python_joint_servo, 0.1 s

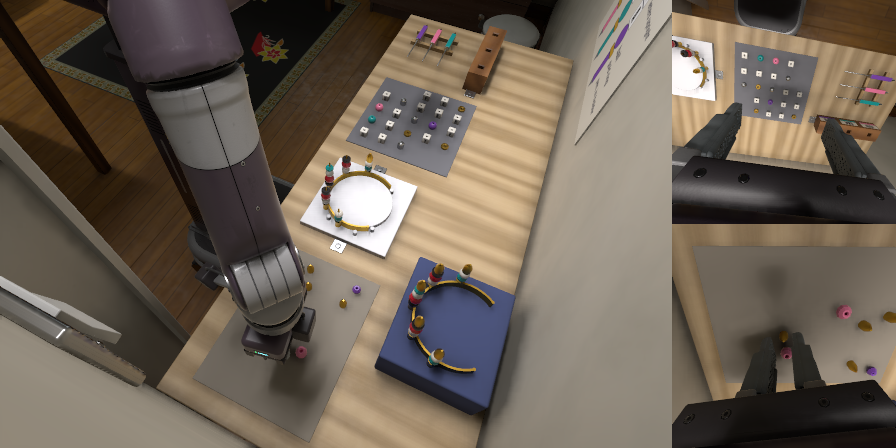R joints 37 48 60 45 0 27 -49, 388 -440 827, 0 0 -100, -20 98 0, 22. L joints -10 23 2 134 1 20 9, 345 136 1062, 0 0 -100, 0 100 0, 94. Torso joints 830. Base. Camera 518 -566 1398, -22 49 -84, 90 44 3
right.servo_j([0.653, 0.846, 1.043, 0.781, -0.002, 0.476, -0.856])
right.gripper.move(0.022)
left.servo_j([-0.177, 0.407, 0.038, 2.345, 0.014, 0.352, 0.163])
left.gripper.move(0.094)
torso.move(0.830)
base.move(0.000, 0.000, 0.000)

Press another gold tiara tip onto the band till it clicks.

right.servo_j([0.652, 0.888, 1.029, 0.756, -0.004, 0.470, -0.853])
left.servo_j([-0.178, 0.408, 0.038, 2.344, 0.013, 0.353, 0.165])
base.move(0.000, 0.000, 0.001)
